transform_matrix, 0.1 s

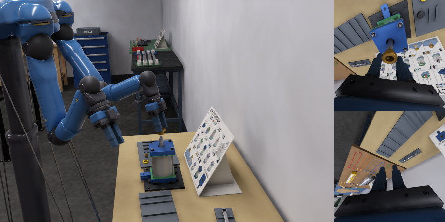R 383 -470 332, 39 -33 -86, 64 77 -1, 19. L 553 -171 262, 23 -12 -97, 47 88 0, 39. Base. Camera 504 -1656 843, 5 95 -32, 100 -6 -3
right matrix: -0.662 0.637 0.394 0.383 0.543 0.771 -0.333 -0.470 -0.516 -0.006 -0.857 0.332; gripper: 0.019
left matrix: -0.850 0.473 0.231 0.553 0.456 0.881 -0.124 -0.171 -0.262 0.000 -0.965 0.262; gripper: 0.039
base: 0.000 0.000 0.000

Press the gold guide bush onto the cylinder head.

left matrix: -0.850 0.473 0.231 0.552 0.456 0.881 -0.124 -0.172 -0.263 0.000 -0.965 0.258; gripper: 0.022
